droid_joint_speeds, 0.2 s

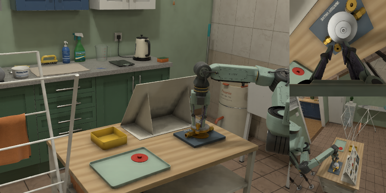R joints 82 110 -75 115 -66 95 101, 611 -141 104, 0 0 -100, -90 -44 0, 28. Torso joints 618. Base. Camera 95 1178 681, 50 -81 -31, -85 -53 3

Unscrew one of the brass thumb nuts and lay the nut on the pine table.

[-0.01, -0.02, 0.01, 0.00, -0.01, 0.02, 0.16, 0.76, 0.000, 0.000, 0.000, 0.00]
